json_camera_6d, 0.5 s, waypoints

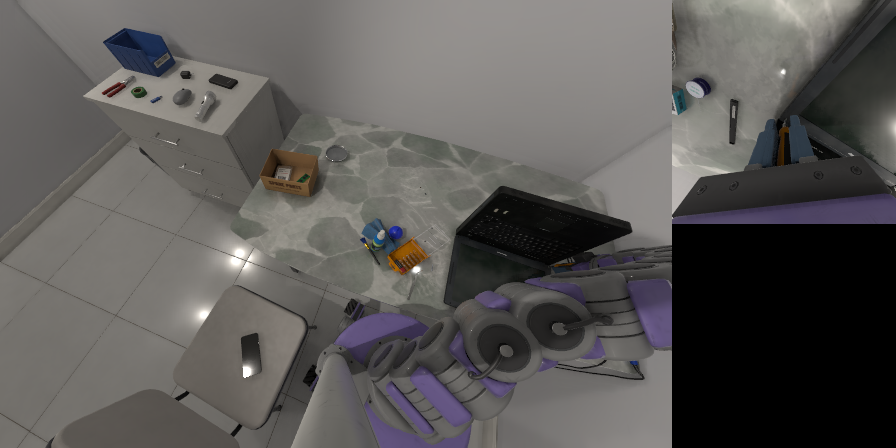R 757 151 748, 10 22 97, -92 40 0, 19. Base. Camera 795, 0 -45 -89
{"arm": {"position": [0.757, 0.151, 0.748], "rotation": [0.390, 0.888, -0.242, -0.915, 0.403, 0.001], "gripper": 0.019}, "base": [0.000, 0.000, 0.000]}

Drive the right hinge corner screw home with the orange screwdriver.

{"arm": {"position": [0.750, 0.152, 0.758], "rotation": [-0.358, 0.907, -0.223, -0.930, -0.325, 0.170], "gripper": 0.000}, "base": [0.000, -0.001, 0.000]}
